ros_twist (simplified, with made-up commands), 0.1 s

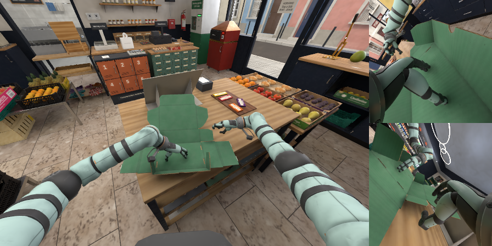R 592 -214 922, 20 59 -78, -4 80 60, 30, tips 13 10 91, 13 68 91, 5 37 62. L 462 14 874, 1 -2 -100, -12 99 -2, 81, tips 14 6 103, 18 -89 104, 3 -90 105. Base. Camera 123 -6 1417, 74 -5 -67, -6 -100 0

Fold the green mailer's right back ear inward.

right_twist: {linear: {x: 0.000, y: 0.000, z: 0.000}, angular: {x: 0.01, y: -0.03, z: 0.02}}
right_gripper: {position: 0.030}
right_thumb: {thumb_x: 0.000, thumb_y: 0.000, thumb_z: 0.000}
right_index: {index_x: 0.000, index_y: 0.000, index_z: 0.000}
right_middle: {middle_x: 0.000, middle_y: 0.000, middle_z: 0.000}
left_twist: {linear: {x: 0.002, y: 0.005, z: -0.001}, angular: {x: 0.00, y: 0.00, z: 0.00}}
left_gripper: {position: 0.081}
left_thumb: {thumb_x: 0.000, thumb_y: 0.000, thumb_z: 0.000}
left_index: {index_x: 0.000, index_y: 0.000, index_z: 0.000}
left_middle: {middle_x: 0.000, middle_y: 0.000, middle_z: 0.000}
cmd_vel: {linear: {x: 0.000, y: 0.000}, angular: {z: 0.00}}
